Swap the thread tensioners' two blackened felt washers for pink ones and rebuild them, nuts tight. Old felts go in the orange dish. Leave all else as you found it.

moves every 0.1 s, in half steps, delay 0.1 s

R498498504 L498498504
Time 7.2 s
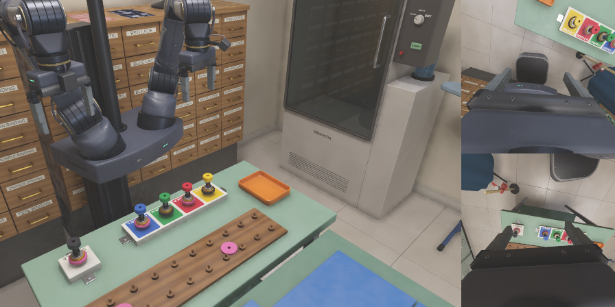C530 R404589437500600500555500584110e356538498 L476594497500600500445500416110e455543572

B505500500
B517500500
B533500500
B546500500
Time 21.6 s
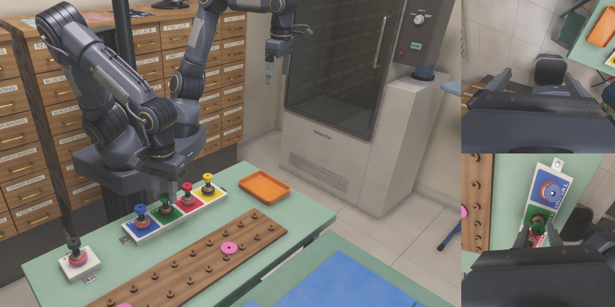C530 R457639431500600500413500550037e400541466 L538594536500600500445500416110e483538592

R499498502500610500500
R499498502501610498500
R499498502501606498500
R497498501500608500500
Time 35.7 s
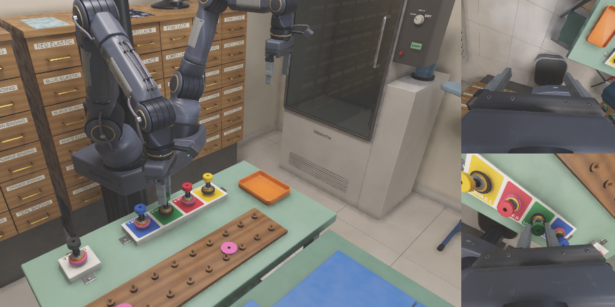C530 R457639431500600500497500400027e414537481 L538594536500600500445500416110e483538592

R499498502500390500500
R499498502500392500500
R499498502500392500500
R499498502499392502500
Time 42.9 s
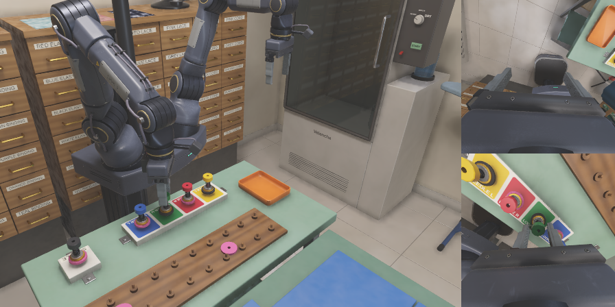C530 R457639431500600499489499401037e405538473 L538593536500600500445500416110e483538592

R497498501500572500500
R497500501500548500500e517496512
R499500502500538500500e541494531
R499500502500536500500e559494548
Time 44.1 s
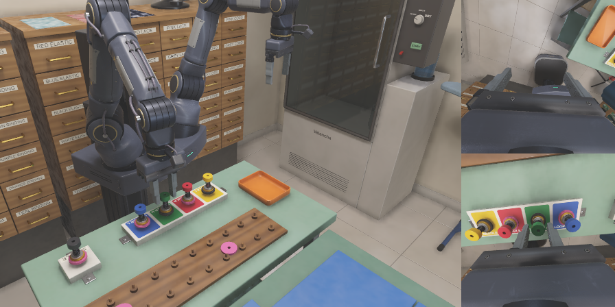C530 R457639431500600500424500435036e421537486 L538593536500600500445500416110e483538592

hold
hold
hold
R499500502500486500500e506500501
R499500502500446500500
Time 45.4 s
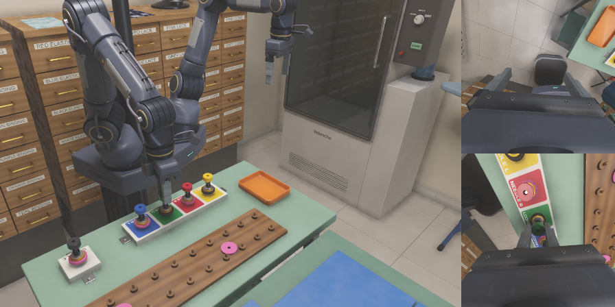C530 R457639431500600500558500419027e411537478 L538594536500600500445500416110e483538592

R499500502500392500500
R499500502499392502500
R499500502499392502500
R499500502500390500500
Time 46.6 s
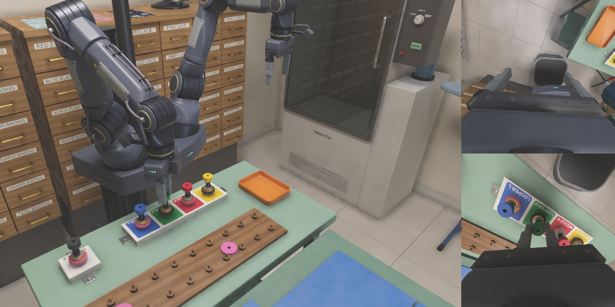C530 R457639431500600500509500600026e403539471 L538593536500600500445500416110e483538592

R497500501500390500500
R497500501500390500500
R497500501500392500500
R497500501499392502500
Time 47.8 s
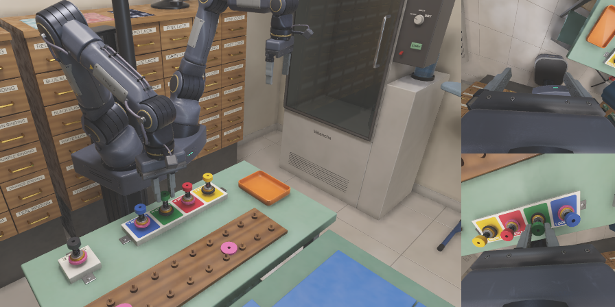C530 R457638431500600500416500445026e399540467 L538593536500600500445500416110e483538592

R500498500500476500500
R500498500500476500500
R497498501500476500500
R499498502500476500500
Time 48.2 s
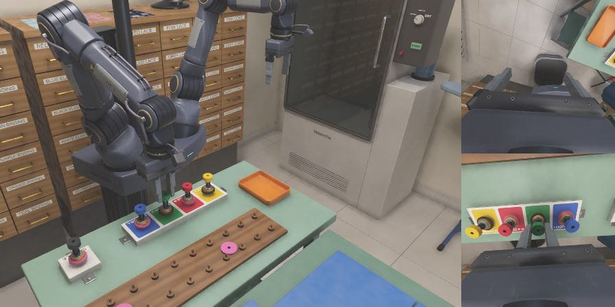C530 R457638431500600500428500431026e400540468 L538593536500600500445500416110e483538592

R499500502500476500500e490504487
R499500502500480500500e483508479
R497498501
hold
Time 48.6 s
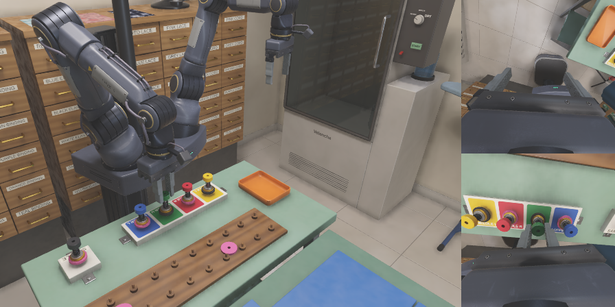C530 R457638431500600500440500420026e398541465 L538593536500600500445500416110e483538592

R499498502498500499500
hold
hold
R499492502
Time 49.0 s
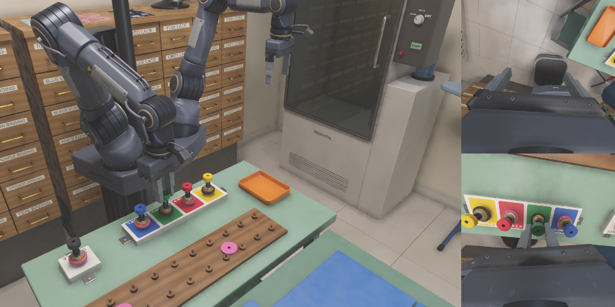C530 R457638431500600499440500420026e397541465 L538593536500600500445500416110e483538592

R499488497500504500500
R504484471500528500500
R511484441500556500500
R515490417500572500500
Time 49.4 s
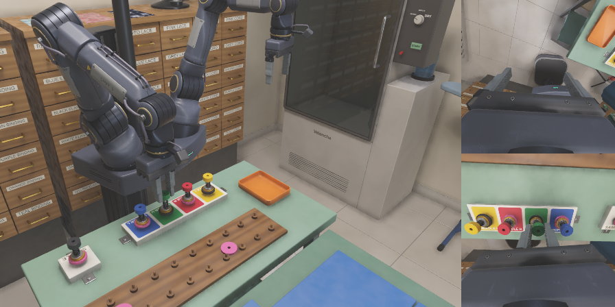C530 R458635427500600500429500429026e398541465 L538593536500600500445500416110e483538592

R518496401500580500500
R518498396500582500500
R519498399498582499500
R519500399498584499500
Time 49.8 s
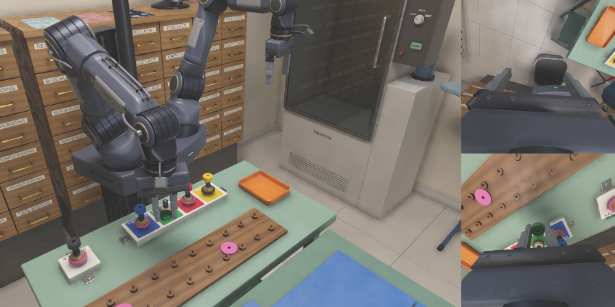C530 R462635405500600501402500481026e407546456 L538594536500600500445500416110e483538592

R519508399498588499500
R518524411498588499500
R514540425498592499500
R508550453498578499500
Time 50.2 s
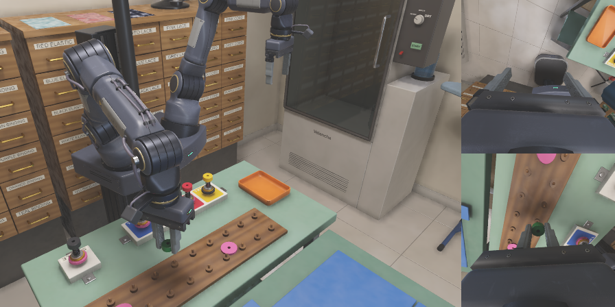C530 R466639385500600500411500546026e419556446 L538593536500600500445500416110e483538592

R503548477498558499500
R502528495498532499500
R499508502
hold
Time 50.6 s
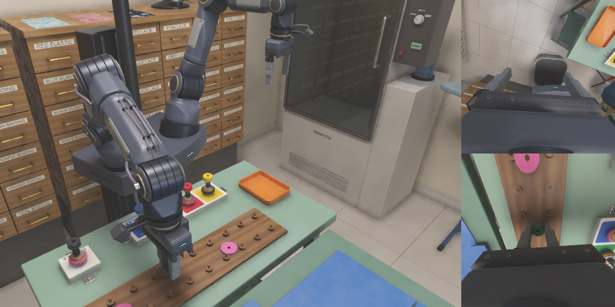C530 R467647379500600500434501575026e425563441 L538593536500600500445500416110e483538592

hold
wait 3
R501496503
hold
hold
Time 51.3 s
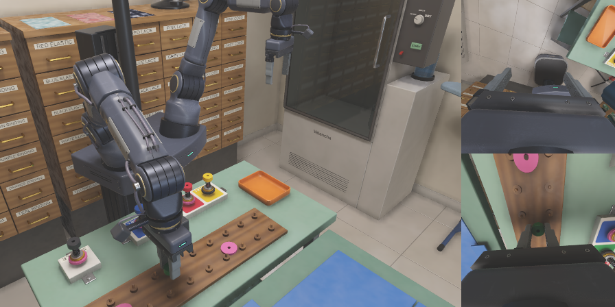C530 R467647380500600499434501575026e425563442 L538593536500600500445500416110e483538592

hold
R499510502
R499520502
R499524502
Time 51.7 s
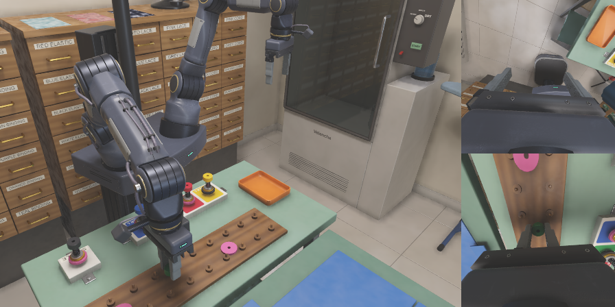C530 R467648380500600499433501575026e425563441 L538593536500600500445500416110e483538592

R497520501500500500514
R497512501
hold
hold
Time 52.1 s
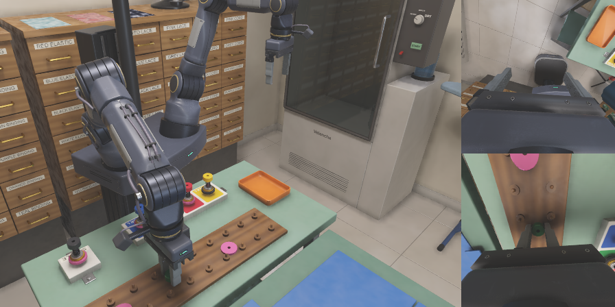C530 R467652380500600500433501575026e426565440 L538593536500600500445500416110e483538592

hold
hold
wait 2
R499464502
R498432504500500500497
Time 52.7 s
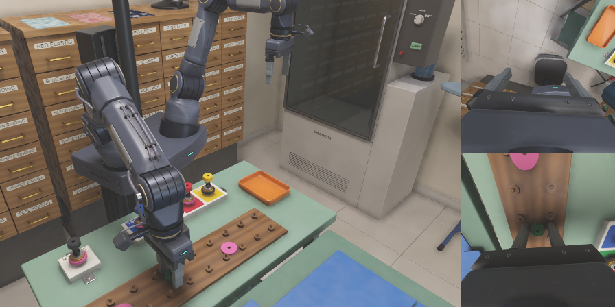C530 R467652380500600500433500575040e426565440 L538593536500600500445500416110e483538592

R498420514
R494426532
R488448561
R482472584
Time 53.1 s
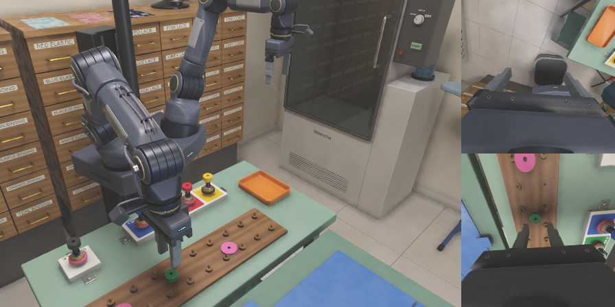C530 R467637383500600500433501575037e423558445 L538593536500600500445500416110e483538592

R478486598
R479494602
R478498604
R478500604
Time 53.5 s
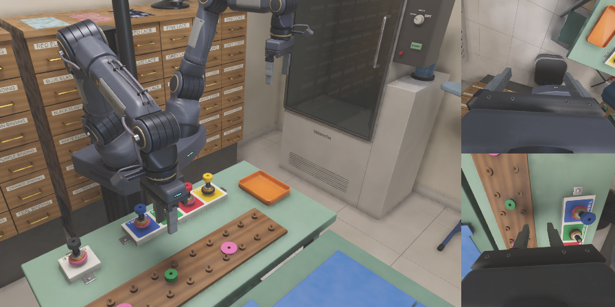C530 R463634402500600499434501575037e413547457 L538593536500600500445500416110e483538592

R479502602
R481504592
R486510577
R488516556
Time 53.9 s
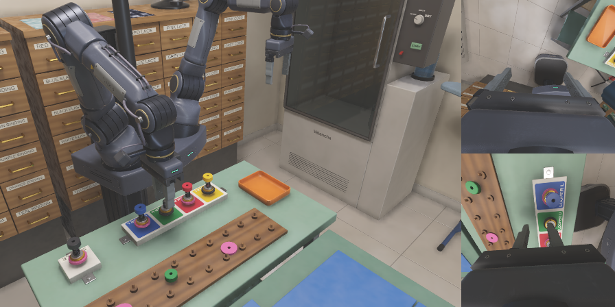C530 R458634424500600499433501575037e402541467 L538593536500600500445500416110e483538592

R493512530
hold
hold
hold
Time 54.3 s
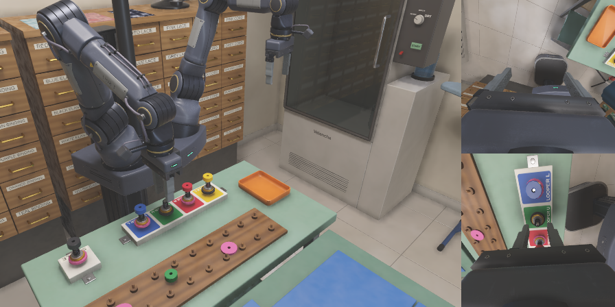C530 R457637431500600499433501575037e399540469 L538594536500600500445500416110e483538592

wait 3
R498498499
hold
R497500501
hold
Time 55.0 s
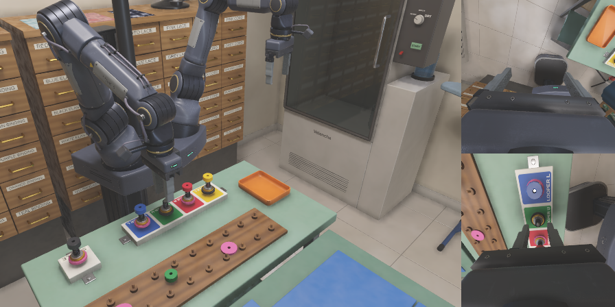C530 R457637431500600500433500575037e400540469 L538593536500600500445500416110e483538592

hold
R499520502
R499540502
R497548501
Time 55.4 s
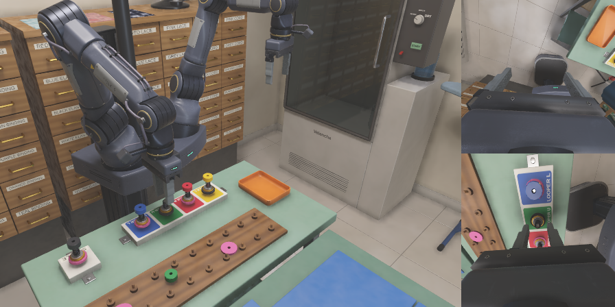C530 R457640431500600500433500575037e400540468 L538593536500600500445500416110e483538592

R498542499500500500500
R499524502
R499506502
hold
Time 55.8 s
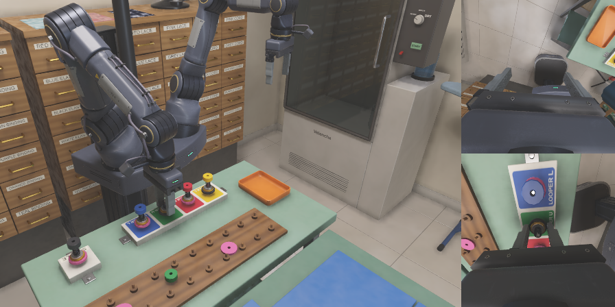C530 R457647431500600500433500575037e405541465 L538594536500600500445500416110e483538592

R499500502500500500483
hold
hold
hold
hold
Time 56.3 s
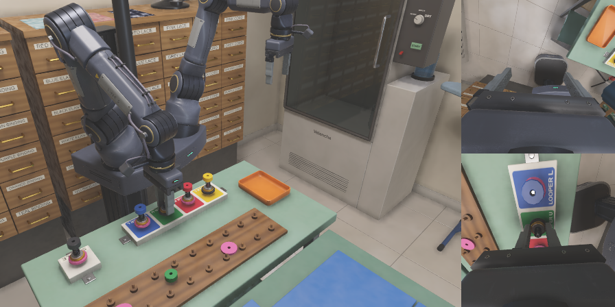C530 R457647431500600500433500575030e405541465 L538593536500600500445500416110e483538592

hold
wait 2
R499486502
R499474502
R497464501
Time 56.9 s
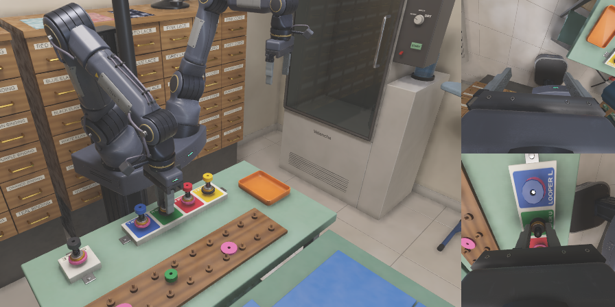C530 R457646431500600500433500575030e404541465 L538594536500600500445500416110e483538592

R498464499
R499462502
R499462502
R499462502
